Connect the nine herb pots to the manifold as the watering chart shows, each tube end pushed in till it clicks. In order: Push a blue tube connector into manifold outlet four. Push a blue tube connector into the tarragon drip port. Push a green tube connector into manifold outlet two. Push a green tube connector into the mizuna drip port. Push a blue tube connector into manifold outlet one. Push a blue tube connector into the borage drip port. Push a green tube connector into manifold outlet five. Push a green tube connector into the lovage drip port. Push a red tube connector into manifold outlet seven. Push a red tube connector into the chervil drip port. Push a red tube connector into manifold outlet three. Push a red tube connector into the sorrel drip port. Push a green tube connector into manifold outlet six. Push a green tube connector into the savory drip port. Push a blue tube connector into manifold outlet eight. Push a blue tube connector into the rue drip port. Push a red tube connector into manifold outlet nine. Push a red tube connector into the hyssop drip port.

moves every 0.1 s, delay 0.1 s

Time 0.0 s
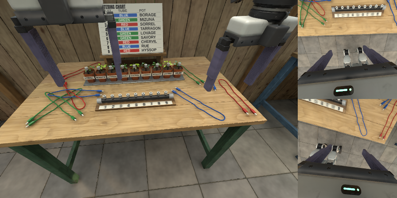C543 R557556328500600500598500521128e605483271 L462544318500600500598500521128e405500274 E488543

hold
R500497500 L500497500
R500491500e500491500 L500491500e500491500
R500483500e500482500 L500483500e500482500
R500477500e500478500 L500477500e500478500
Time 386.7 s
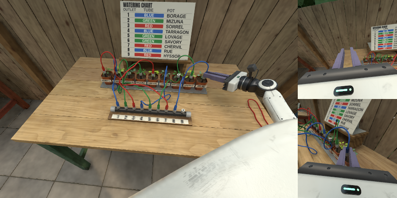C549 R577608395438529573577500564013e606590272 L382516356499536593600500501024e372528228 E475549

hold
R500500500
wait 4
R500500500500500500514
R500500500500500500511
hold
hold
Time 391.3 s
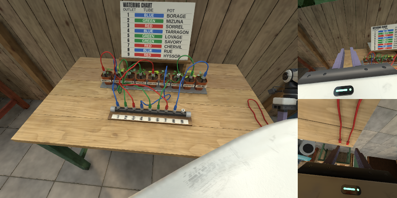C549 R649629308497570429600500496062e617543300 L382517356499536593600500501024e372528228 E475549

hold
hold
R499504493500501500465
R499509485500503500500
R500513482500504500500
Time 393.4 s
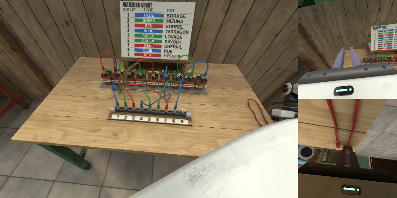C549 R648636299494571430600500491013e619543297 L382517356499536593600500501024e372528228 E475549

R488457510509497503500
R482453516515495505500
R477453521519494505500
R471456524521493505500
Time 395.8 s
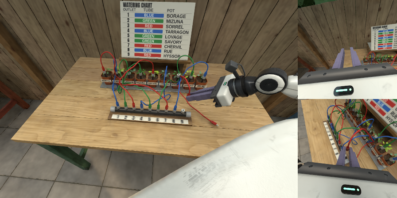C549 R541606346442570540557500582013e631539266 L382517356499536593600500501024e372528228 E475549

R500511498
hold
hold
hold
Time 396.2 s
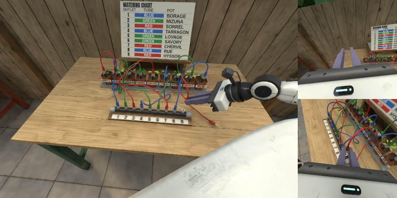C549 R541609345442571540557500582013e631539267 L382517356499536593600500501024e372528228 E475549

hold
hold
hold
R500508500
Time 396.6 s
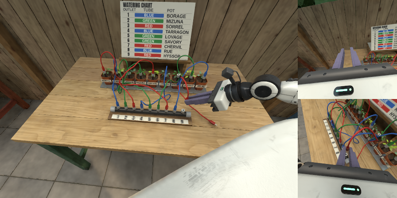C549 R542609345442571540558500582013e631539267 L382517356499536593600500501024e372528228 E475549

R500516500
R500520500501500501500
R501520500
R501518499
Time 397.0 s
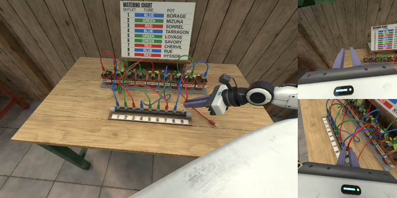C549 R542617345441570541557500582013e630538271 L382517356499536593600500501024e372528228 E475549

R500514499
R500511500
R500510500
R501510500
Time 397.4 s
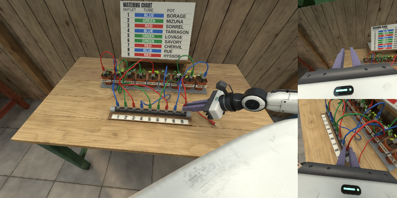C549 R542622345441570541557500582013e630538274 L382517356499536593600500501024e372528228 E475549

R500510500
R500511500
R500512500499500499500
R500512501
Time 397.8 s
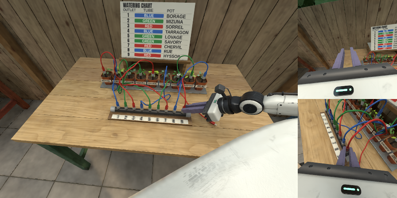C549 R541625346441569542558500582013e629538276 L382517356499536593600500501024e372528228 E475549

R501512500
hold
hold
R501508500
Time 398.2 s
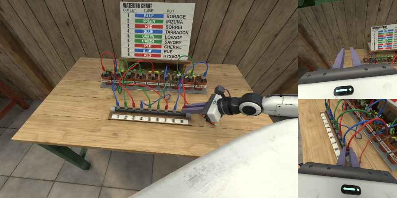C549 R541625346441568542558499582013e629538276 L382517356499536593600500501024e372528228 E475549

R501504500
R501503500
hold
hold
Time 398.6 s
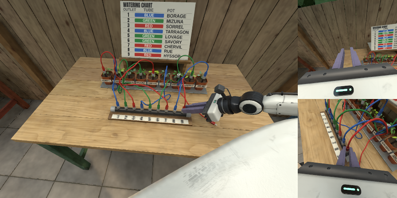C549 R542625345441570541557500582013e629538276 L382517356499536593600500501024e372528228 E475549

hold
R500500500500500500500
hold
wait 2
R500500500500500500515
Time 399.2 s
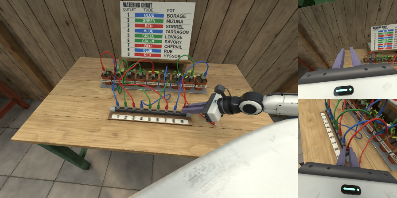C549 R541625345441569542558500582013e629538276 L382517356499536593600500501024e372528228 E475549

R500500500500500500511
hold
hold
hold
hold
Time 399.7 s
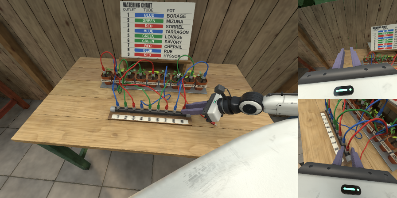C549 R541625345441569541558500582024e629538276 L382517356499536593600500501024e372528228 E475549

hold
R503498498499500499500
R508494496
R512488493
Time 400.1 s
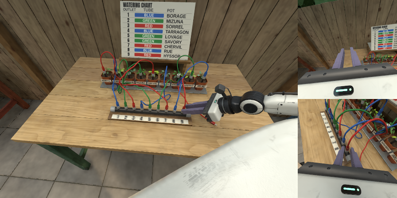C549 R543624344442570541558500582024e630537273 L382517356499536593600500501024e372528228 E475549

R514483490
R514476489
R513469491
R510461493e503500465
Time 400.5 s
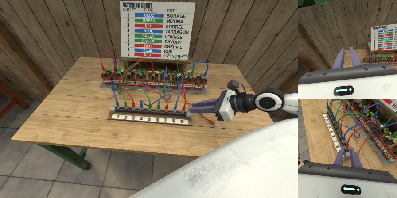C549 R549613340442570541558500582024e632534260 L382517356499536593600500501024e372528228 E475549

R506454495499500500500e501503471
R505453497492498495500
R507456498483497489500
R509460499476497484500
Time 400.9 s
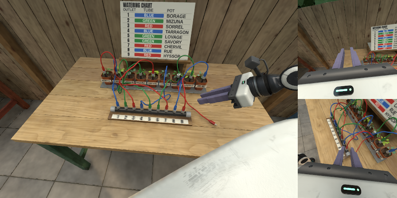C549 R553593338447579531556505583024e632534257 L381516356499536593600500501024e372528228 E475549

R512465500473497481500
R517471501472497479500
R522478501472497477500
R520487501479498480500
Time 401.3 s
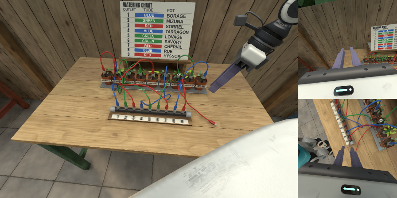C549 R560580338474596492556522580024e625533288 L382517356499536593600500501024e372528228 E475549

R514497502487499486500
R511503501491499489500
R511505501492499490500
R510505502493499490500e489498515
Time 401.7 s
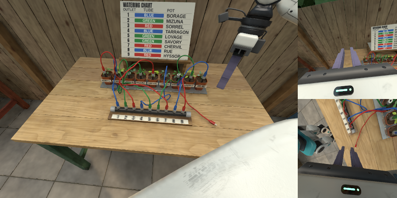C549 R566579338492597476559524577024e618534299 L382516356499536593600500501024e372528228 E475549

R510504501493499490500e489492513
R511509500492499488500e487486514
R512517501491499483500e482485520
R513522501490498479500e477482523
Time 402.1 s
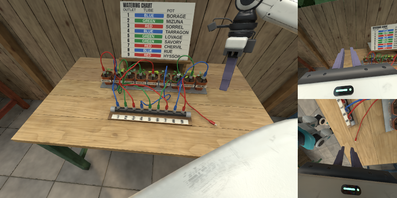C549 R571584339511593464562522575024e612530307 L381517356499536593600500501024e372528228 E475549

R512529499491497477500e471485527
R512537498492497473538e465496530
R511546498494496474500e463508530
R509553498498496479500e467514524
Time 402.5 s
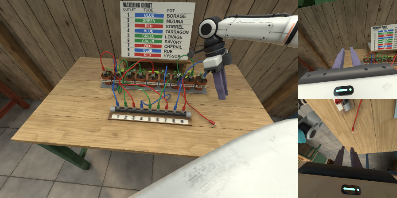C549 R576600338545576454565508576030e598527319 L382517356499536593600500501024e372528228 E475549

R506555497500497488500
R504553497501499496500
R504545497
R502534498
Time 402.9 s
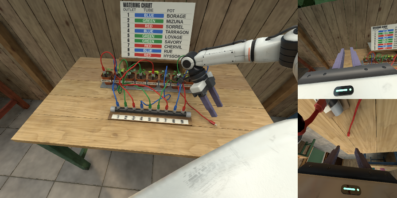C549 R578622337555570455563500577062e589536325 L382517356499536593600500501024e372528228 E475549

R501522499
R500511500
R500504500
R500501500500500500500
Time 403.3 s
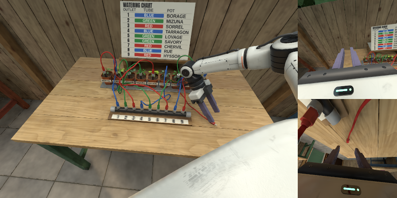C549 R578629337555571455563500577062e588539325 L382517356499536593600500501024e372528228 E475549

hold
hold
R502505498500499500465
R504510496500498500500
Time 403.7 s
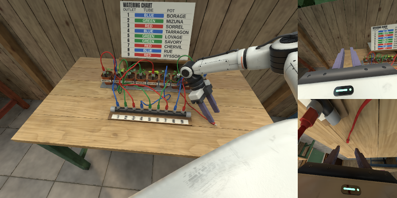C549 R579629336555571455563500578062e588539325 L382517356499536593600500501024e372528228 E475549

R504513495
R503515496500499500500
R503516497e495503502
R502515499e495504502
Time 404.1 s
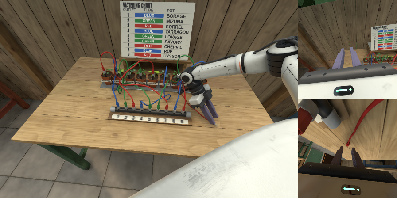C549 R580636334556570456561500579027e587542325 L382517356499536593600500501024e372528228 E475549

R501513500
R500510500
R500505500
R500502500500499500473
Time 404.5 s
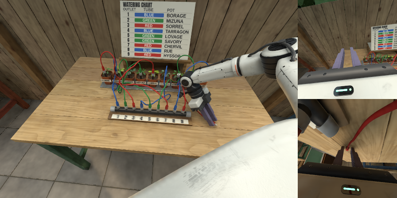C549 R581640334556570456561500579027e586543326 L382516356499536593600500501024e372528228 E475549

hold
hold
hold
R500501499
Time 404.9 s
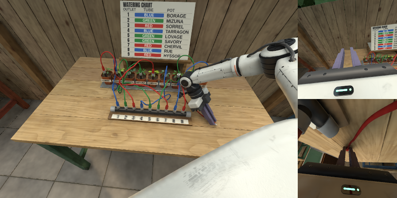C549 R581639335557570457561500579013e585543326 L382516356499536593600500501024e372528228 E475549

hold
R500500499
R500493499
R500482499
R500465500
R500451500501501500500
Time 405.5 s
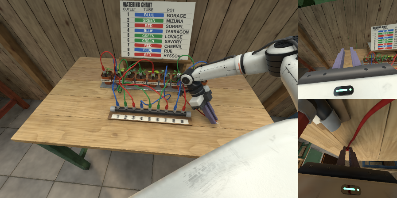C549 R581631334556571457561500580013e589539324 L382516356499536593600500501024e372528228 E475549

R499443502504501501500e523473487
R498442503509500501500e525473484
R497445506518500503500e529477478
R495449509526501505500
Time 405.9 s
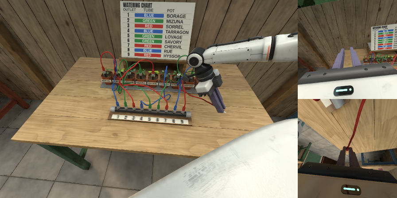C549 R579604337552581474561486578013e602528316 L381517356499536593600500501024e372528228 E475549

R493453513530502507500
R490457517532502508500
R486462523533503510500
R483466528533504512500
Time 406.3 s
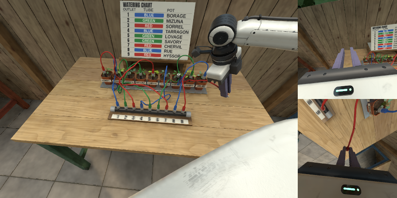C549 R575588344542590510567462564013e615527304 L382516356500536593600500501024e372528228 E475549

R479472534532505514500
R476479540531505516500
R473487545528506519500
R471494547525506522500
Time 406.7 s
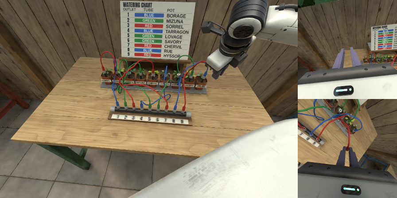C549 R565578360523585548581456538013e618530299 L382516356499536593600500501024e372528228 E475549

R469498550522506523500
R467499551517505524500
R466502552511504523500e491494511
R467506552507504522500e486491517
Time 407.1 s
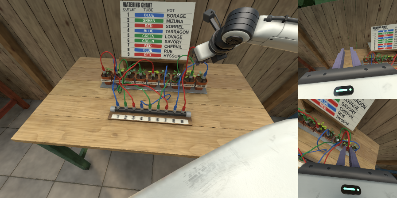C549 R549578385499573568596483520013e616530302 L382516356499536593600500501024e372528228 E475549

R472518545504503519500
R479531534501502514500
R488533519500501508500
R496528507
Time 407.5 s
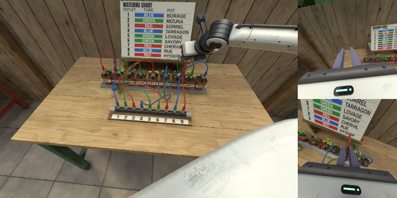C549 R541588397488571570599500517013e610529309 L382517356499536593600500501024e372528228 E475549

R500519501
R500510500
R500504500
hold
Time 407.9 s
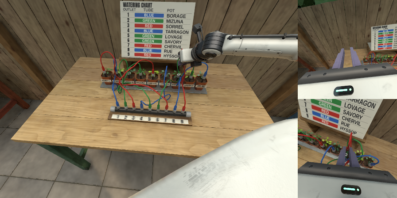C549 R541593398488571570598500517013e610530309 L382517356499536593600500501024e372528228 E475549

hold
R502502488
R504504477
R505508476501500501500
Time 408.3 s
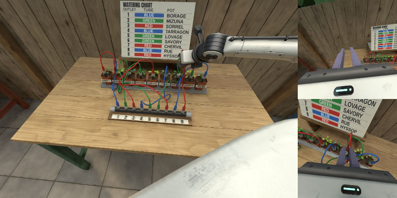C549 R542594393488571570598500517013e612531307 L382517356499536593600500501024e372528228 E475549

R504514481
R501521490
R500523497
R500520500
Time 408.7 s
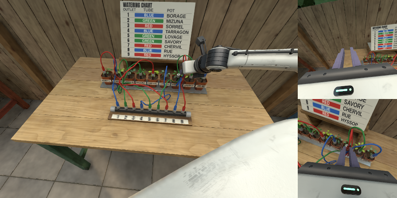C549 R543602388488570570599500517013e614534305 L382517356499536593600500501024e372528228 E475549

R500515500
R499508503e495497504
R499502506
R498499510
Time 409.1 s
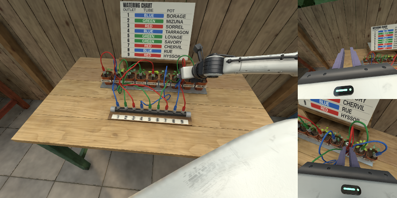C549 R542607390487570570599501517013e612534307 L382517356499536593600500501024e372528228 E475549

R498500512
R498500514
R497500514
R498500512
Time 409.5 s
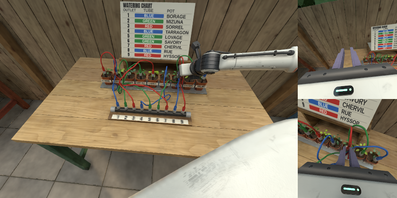C549 R541607395488570570599500517013e610533310 L382517356499536593600500501024e372528228 E475549

R498500510
R499500507
R500501504
R500503502
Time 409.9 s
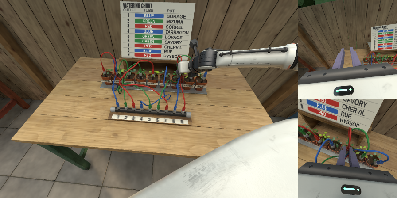C549 R541607398487570570599500517013e608533311 L382517356499536593600500501024e372528228 E475549

R500505501
R500508500
R500510500
R500511500
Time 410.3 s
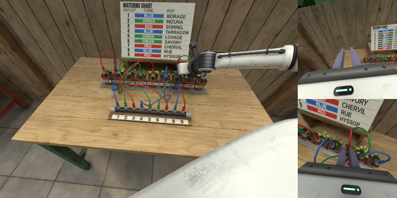C549 R541609398487570570599500517013e608534312 L382517356499536593600500501024e372528228 E475549

R500512500
R500514500
R500515500
R501512500
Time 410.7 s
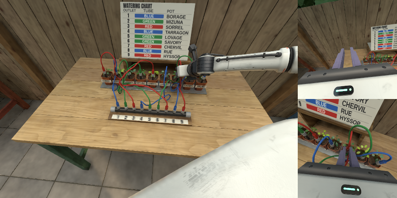C549 R541611398487569572599500517013e607535313 L382517356499536593600500501024e372528228 E475549

R501511500
R501507500
R501503500
hold
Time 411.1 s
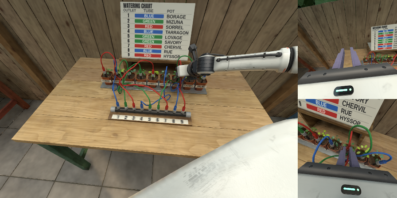C549 R541611398487570570598501517013e607535312 L382517356499536593600500501024e372528228 E475549

hold
hold
hold
R500501500500500500500
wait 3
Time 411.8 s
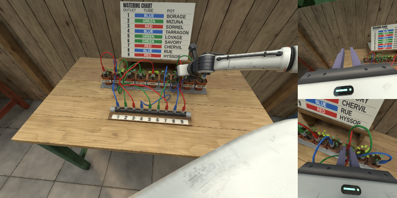C549 R541611398487570570598501517013e607535312 L382517356499536593600500501024e372528228 E475549

R500501500500500500514
R500501500500500500511
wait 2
R500499501
R501496497
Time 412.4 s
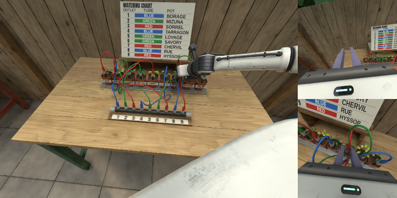C549 R541611398487570570598501517024e607535312 L382517356499536593600500501024e372528228 E475549

R502492492
R502487487 L500499500
R502482485
R502475486
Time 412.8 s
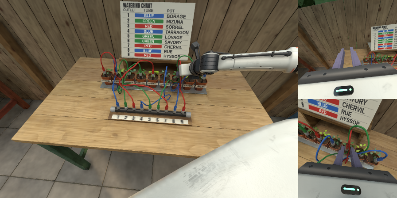C549 R542605393487570570598501517024e611534308 L382517356499536593600500501024e372528228 E475549

R502467488
R502459491
R501453494
R499460495506495500500
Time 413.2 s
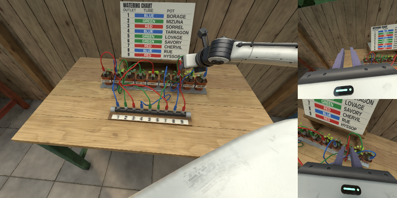C549 R543588388487570571598501517024e616532303 L382517356499536593600500501024e372528228 E475549

R497472494515489501500
R495480492520483502500
R492483488521478501500
R489487486515476499500
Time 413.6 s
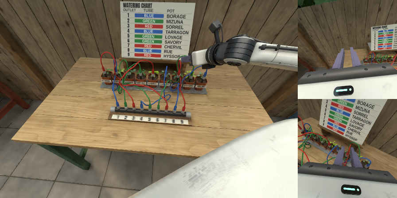C549 R540577385468549581592494540024e624536289 L382517356500536593600500501024e372528228 E475549

R489491485506476498500
R491492488501478498500
R494494492498482498500
R495496495496485499500
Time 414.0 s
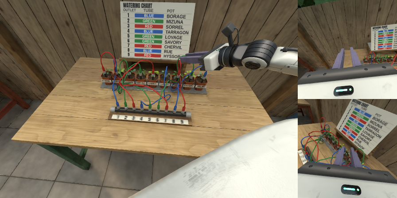C549 R537574379445547569574490566024e628537281 L382517356499536593600500501024e372528228 E475549

R495497495494486499500
R496498495493486499500
R496497495493486499500
R496498496493488500500
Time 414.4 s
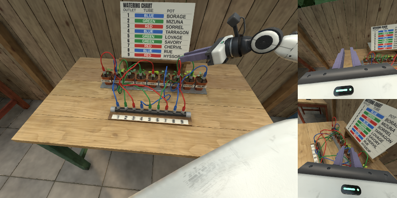C549 R535573378433554551559496581024e627536284 L382517356499536593600500501024e372528228 E475549

R497498497496493501500
R499499498498497500500
R500500499499499500500
hold
